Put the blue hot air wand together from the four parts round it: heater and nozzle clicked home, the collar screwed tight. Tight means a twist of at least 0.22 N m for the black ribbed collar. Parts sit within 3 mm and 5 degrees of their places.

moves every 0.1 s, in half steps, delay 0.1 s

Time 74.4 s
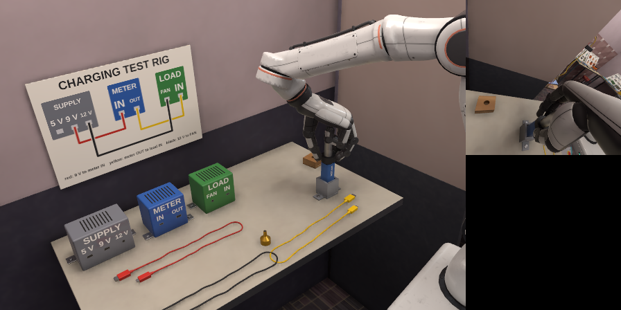C529 R552641497500600502600500510027t521542676i533587677m508593678r485561579l468559572e597551424

hold
Rt507519495i499495498
R503498497500504500500t503509498i500498499m500494498
R503498495500506502500t500499500i500501500m500500501r501500500l499500500
R503498495500506502500m500501500
Rt500499500i499502500m500502500
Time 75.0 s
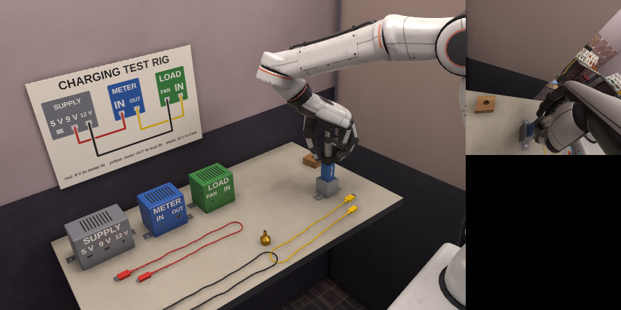C529 R553641496499600501600500507031t520539677i533589678m508594679r486561579l467559572e598551424

R500500498t501499500i500502500m500502499
R500500498500502500500t501498500i500503500m500503500r499500500l501500500
Rt501493500i500510501m500506500r499497504l502498503
R502498500i500510500m500504500r500497509l503496505
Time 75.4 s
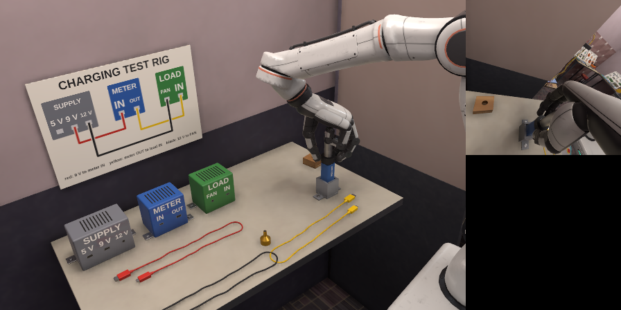C529 R552641496500600502600500506036t521538677i533592678m508597678r486561579l468559572e597551424

Rt501496500i500506500r500497509l501499506
Rr500499503l501499504
Rr500500503l500500503
Rr500500503l501500502
